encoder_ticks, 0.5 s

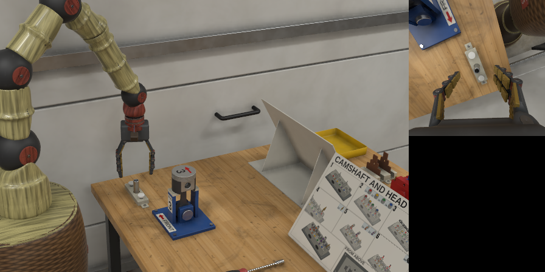R joints -21 2 36 111 0 31 -50, 433 152 103, -1 -1 -100, -94 33 1, 88. Torso joints 260. Base. Camera -174 -1505 1092, 42 80 -44, 89 -45 2
1813,2075,2455,3309,2045,2405,1482,88,260,0,0,2048

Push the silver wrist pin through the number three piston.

1810,2096,2476,3303,2039,2362,1492,48,260,0,0,2048
